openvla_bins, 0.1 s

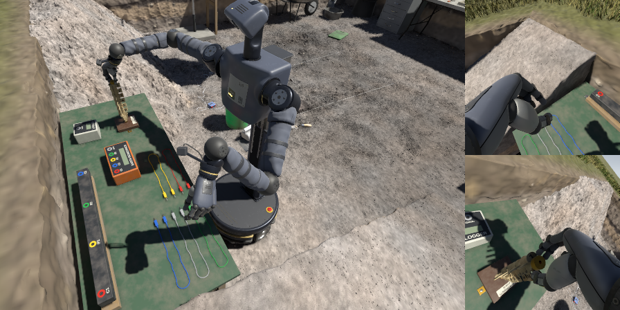R -679 -420 1434, -3 69 73, -84 -42 36, 30, tips 15 24 124, 24 69 126, 6 69 126, -10 41 65, -22 40 58. L -144 179 793, -54 64 55, -21 -73 65, 8, tips 15 -30 124, 16 -63 125, 6 -44 74, -10 -40 66, -21 -39 60. Base. Camera 1831, 4 -69 -72

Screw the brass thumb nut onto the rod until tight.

128 128 128 129 103 101 79 128 128 128 128 128 128 128 128 128 128 128 128 128 128 129 128 128 128 128 128 128 22 128 128 128 128 128 128 128 128 128 128 128 128 128 128 128 128 128 128
